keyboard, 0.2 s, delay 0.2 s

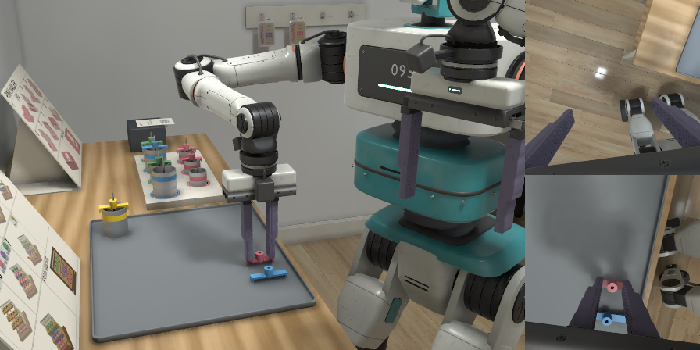R -8 522 982, 0 100 0, 96 0 28, 32. L 243 295 682, 0 100 0, -65 0 76, 128. Base. Camera 1351, 0 35 94, 100 1 0

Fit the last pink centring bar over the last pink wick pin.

R> x24
